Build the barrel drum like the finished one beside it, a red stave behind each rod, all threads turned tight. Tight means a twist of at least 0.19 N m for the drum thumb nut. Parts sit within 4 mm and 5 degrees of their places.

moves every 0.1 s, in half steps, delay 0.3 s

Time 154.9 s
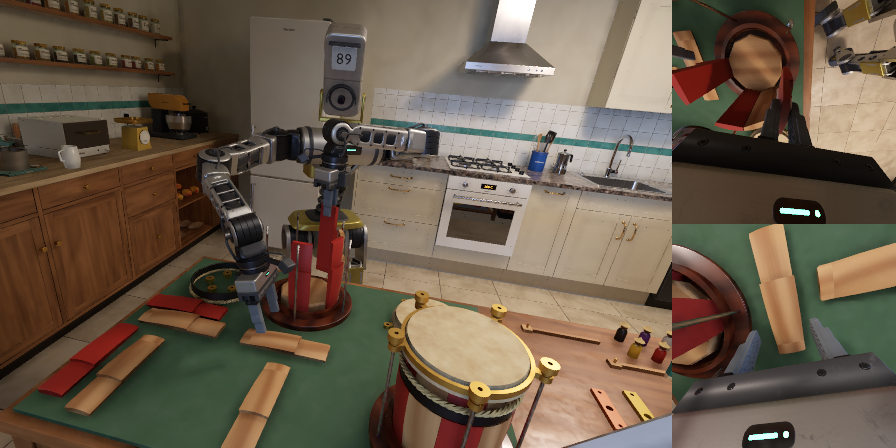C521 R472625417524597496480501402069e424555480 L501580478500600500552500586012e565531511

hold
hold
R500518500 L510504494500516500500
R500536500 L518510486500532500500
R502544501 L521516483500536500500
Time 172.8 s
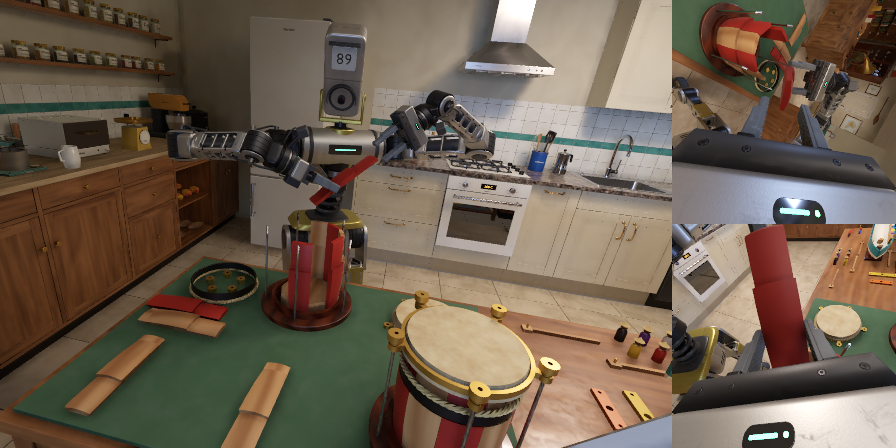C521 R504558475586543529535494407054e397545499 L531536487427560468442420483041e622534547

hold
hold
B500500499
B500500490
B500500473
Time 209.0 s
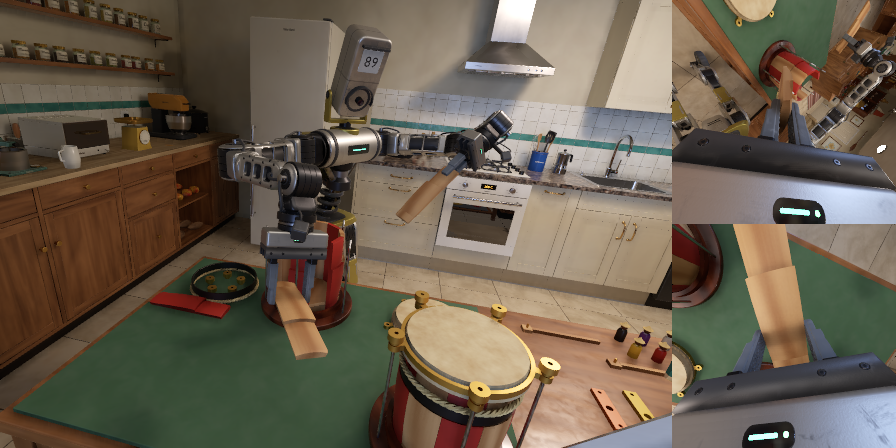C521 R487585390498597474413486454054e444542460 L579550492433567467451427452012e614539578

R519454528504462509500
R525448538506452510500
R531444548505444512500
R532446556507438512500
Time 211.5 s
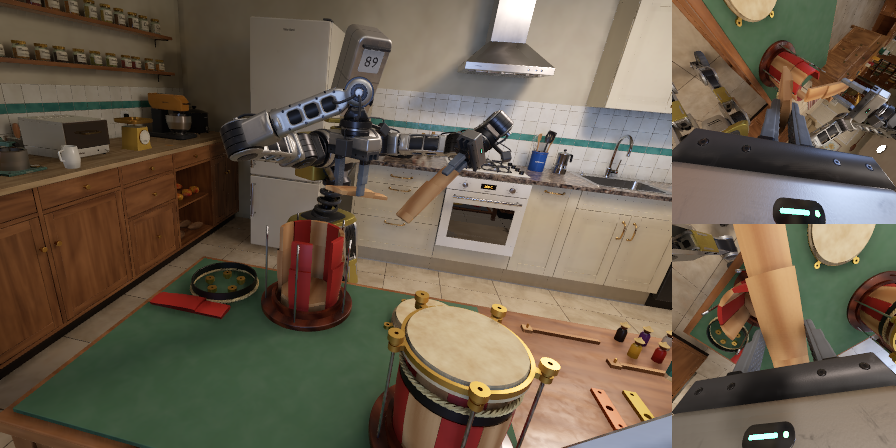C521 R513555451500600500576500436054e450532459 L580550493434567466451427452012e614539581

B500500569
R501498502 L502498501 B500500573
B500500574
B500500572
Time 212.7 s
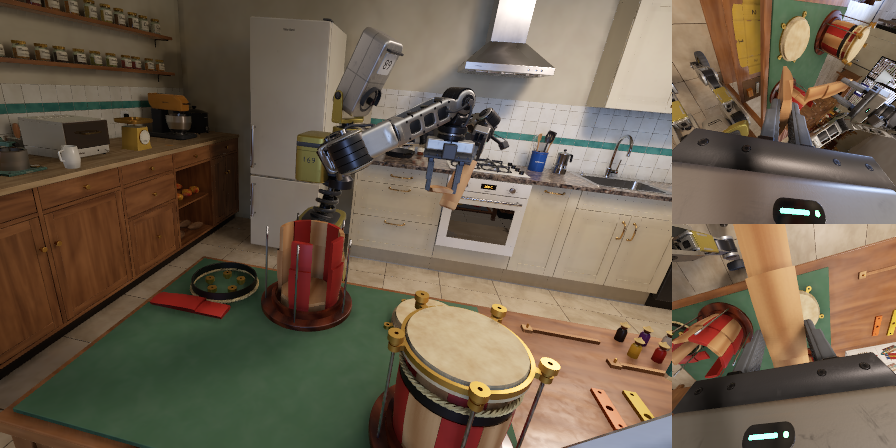C521 R573555472500600500598500480054e512532448 L611550541458567438481427434012e600539633

B467500500
B475500500
L504500499499500502500 B489500499
B500500495
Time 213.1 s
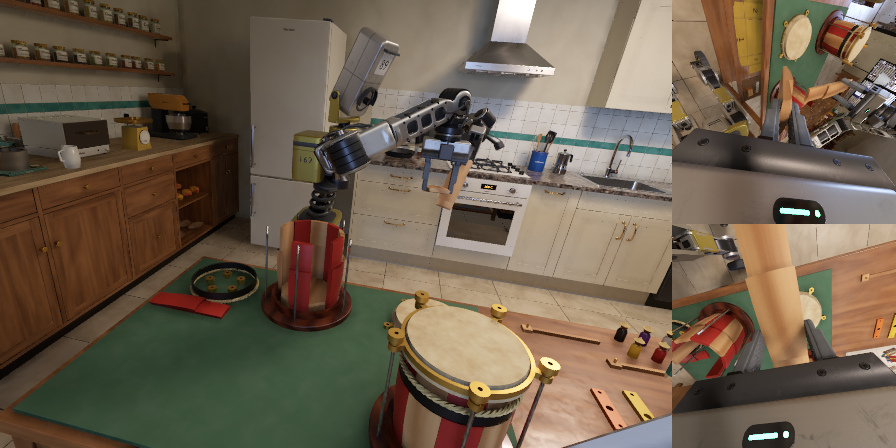C521 R565555473500600500598500480054e502532450 L604550542458567439481427434012e590539635

R507502498 B503500489
L498500499 B502500481
B500500474
B499500468
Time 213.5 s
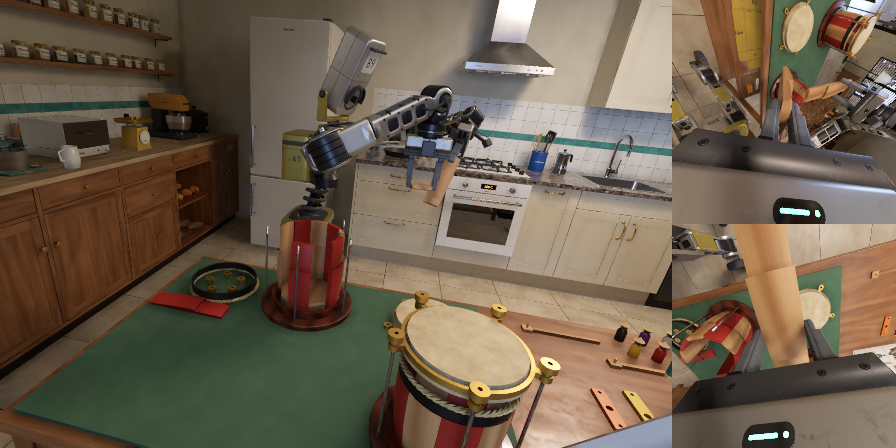C521 R559555473500600500598500479054e498532451 L599550542457566439480427435012e589539634

R499500498 L501500498 B499500462
B500500456
B500500450
B500500445
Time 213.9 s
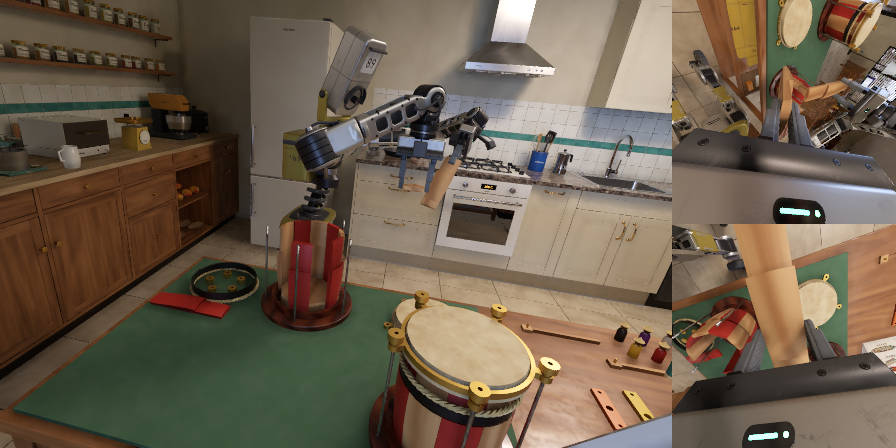C521 R550555468500600500596500471054e486532451 L596550534452566443475427436012e593539624

B500500439
B500500434
B500500430
B500500427
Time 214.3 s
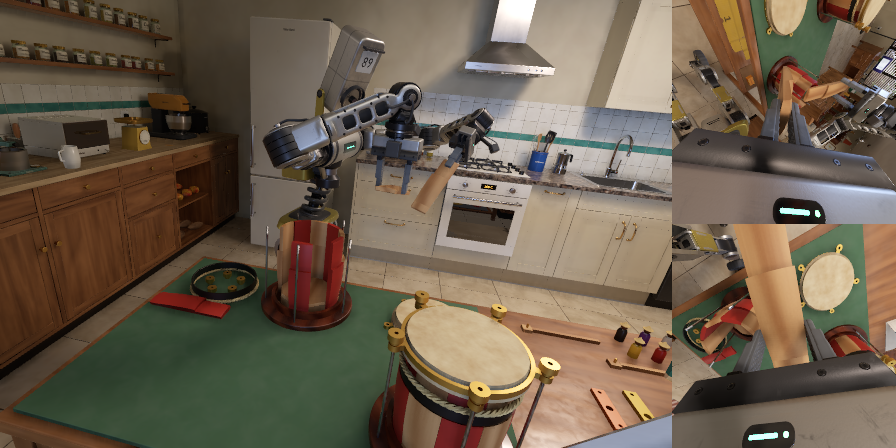C521 R532555460500600500590500457054e465532453 L587550518444566451466427441012e599539607

R498498501 L498498499 B500500423
B500500420
L498500499500502500500 B500500418
R500500500 L500500500 B500500416
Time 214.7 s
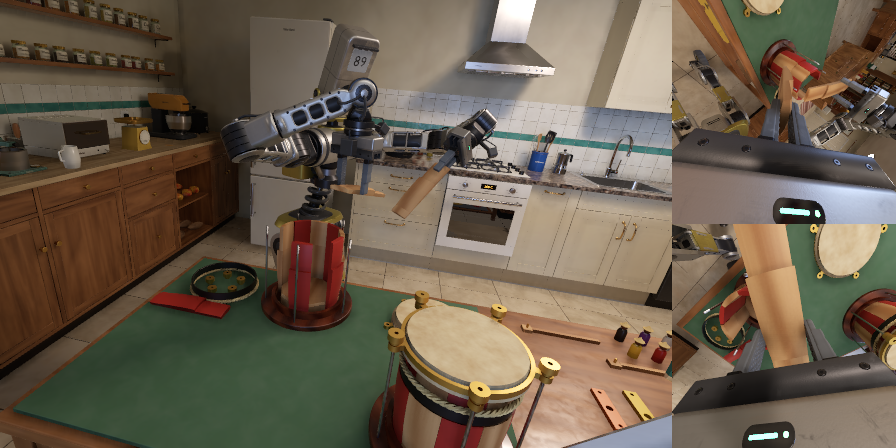C521 R506555454500600500579500439054e438532461 L572550499435566464454427449012e602539583

B500500415
B500500414
B500500414
B500500414
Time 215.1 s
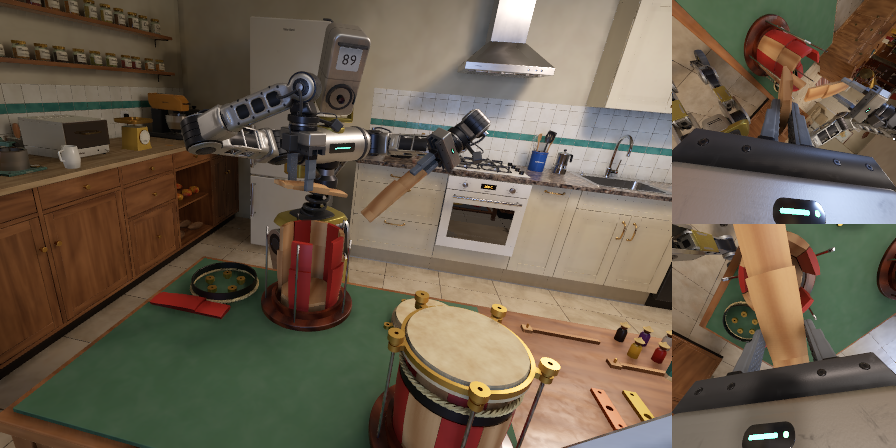C521 R474555454500600500562500421054e410532478 L549550481428567482443427463012e599539555

B500500415
B500500416
B500500419
B500500421
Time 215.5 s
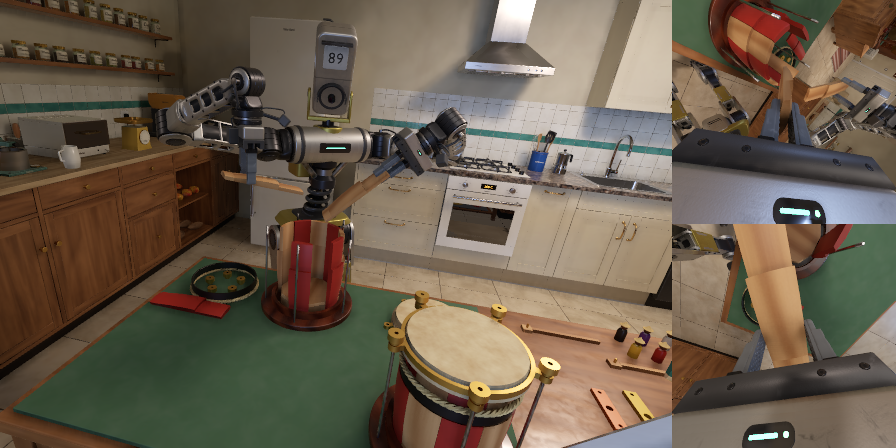C521 R443555462500600500540500408054e387532502 L522550469425567501435427479012e589539528

B500500424
B500500428
B500500432
B500500436
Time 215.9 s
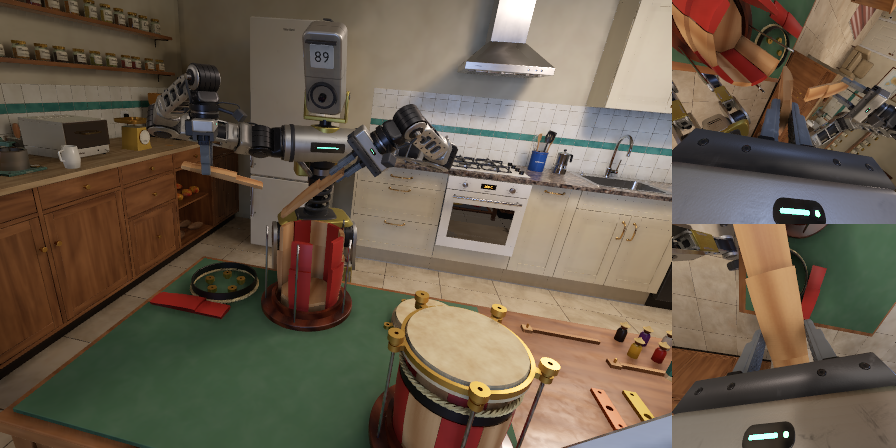C521 R416555477500600500516500401054e371532528 L495550465428567518432427495012e574539506

B500500441
B500500447
B500500452
R502498499 B500500458
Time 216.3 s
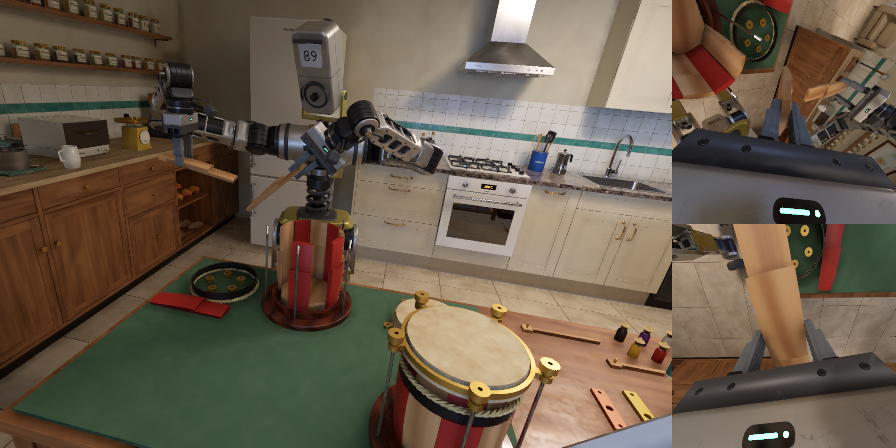C521 R397555494500600500497500400054e363532552 L472550467433567532432427508012e558539492

L502498499 B500500464
B500500471
B500500477
L502500501500498500500 B500500484
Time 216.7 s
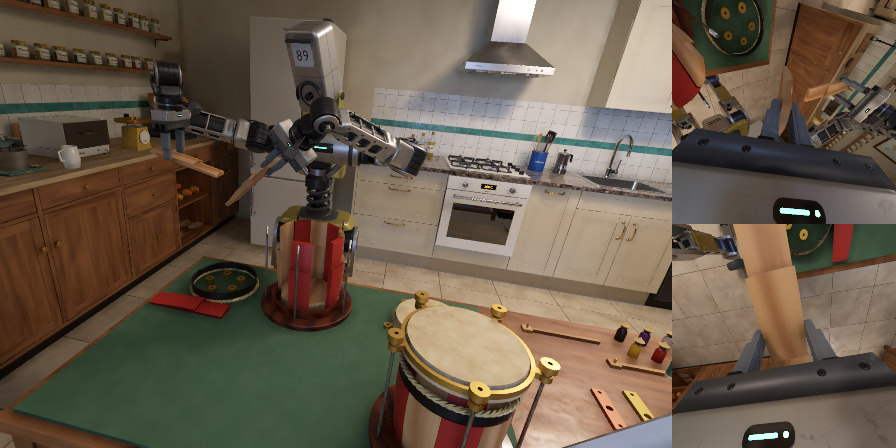C521 R386555507500600500483500401054e361532569 L456550470438567541434427518012e546539484

R501500498 B500500491
L502500499
hold
hold
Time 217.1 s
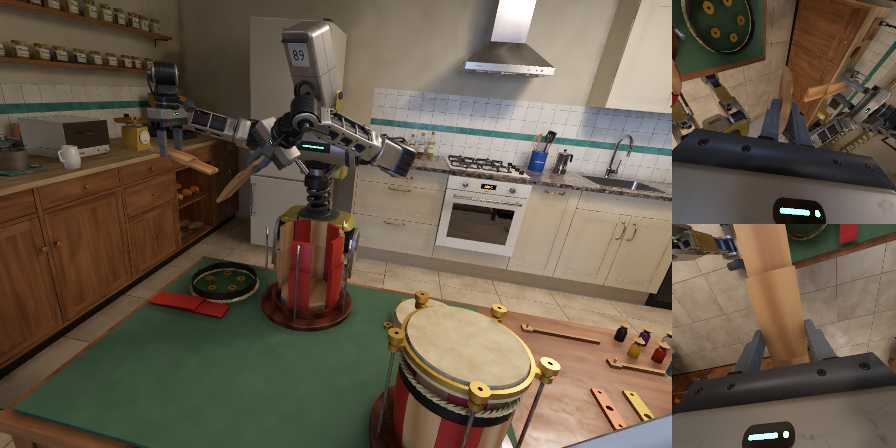C521 R382555514500600500477500403054e360532575 L450550473440567544435427521012e541539481

hold
R507500498 L505510491501494490500
R516502496 L509518482501488482500
R518504496 L510520478501486480500
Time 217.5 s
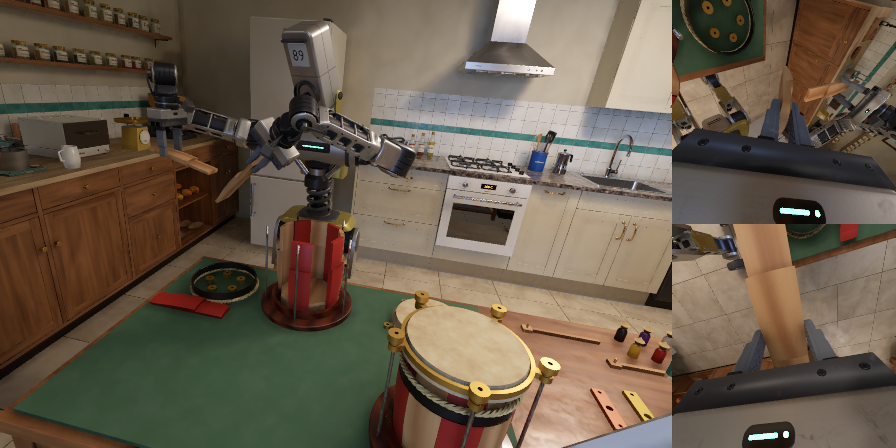C521 R382555514500600500477500403054e361532575 L450550472440567544435427521012e542539481

R516504496 L510520478503486480500
R516504496 L508518477503486482500
R516504496 L508518477501486482500
R516502496 L509518475500486484500
